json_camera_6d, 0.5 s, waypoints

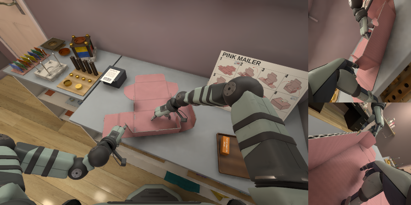R 35 91 796, -2 51 86, -100 7 -6, 60, tips 13 -11 102, 13 86 104, 5 37 62, -9 34 55. L -156 159 696, -5 32 95, -32 89 -32, 59, tips 12 10 103, 12 -87 105, 5 -36 62, -8 -34 56. Base. Head 0 54. Camera 711, 0 -58 -81
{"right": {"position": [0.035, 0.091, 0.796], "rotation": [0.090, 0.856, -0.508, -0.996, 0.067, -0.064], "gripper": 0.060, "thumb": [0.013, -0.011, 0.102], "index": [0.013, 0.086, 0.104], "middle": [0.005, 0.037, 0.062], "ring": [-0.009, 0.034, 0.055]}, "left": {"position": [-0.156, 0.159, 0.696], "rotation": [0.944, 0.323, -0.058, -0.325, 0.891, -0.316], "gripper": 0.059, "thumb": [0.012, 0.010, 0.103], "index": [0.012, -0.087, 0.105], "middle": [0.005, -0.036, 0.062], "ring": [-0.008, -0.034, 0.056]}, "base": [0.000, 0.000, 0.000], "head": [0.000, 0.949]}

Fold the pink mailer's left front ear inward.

{"right": {"position": [0.038, 0.102, 0.809], "rotation": [0.089, 0.851, -0.518, -0.996, 0.072, -0.053], "gripper": 0.045, "thumb": [0.014, -0.005, 0.103], "index": [0.014, 0.074, 0.107], "middle": [0.005, 0.037, 0.062], "ring": [-0.009, 0.034, 0.054]}, "left": {"position": [-0.144, 0.150, 0.697], "rotation": [0.956, 0.284, -0.073, -0.291, 0.892, -0.346], "gripper": 0.060, "thumb": [0.012, 0.010, 0.104], "index": [0.012, -0.090, 0.104], "middle": [0.005, -0.036, 0.063], "ring": [-0.008, -0.034, 0.055]}, "base": [0.000, 0.000, -0.001], "head": [-0.012, 0.947]}
